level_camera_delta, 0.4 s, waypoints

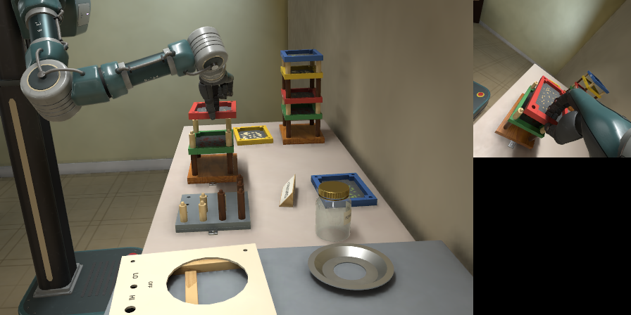R -72 276 1130, 1 98 22, 5 -22 97, 7, tips 14 35 124, 24 57 126, 6 58 126, -10 43 56, -22 42 51. Base. Camera 469, -1 33 94, 100 4 0

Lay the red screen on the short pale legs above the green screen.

R508503501500500501493t503521491i497487494m499487493r500500500l501500500 B502501501
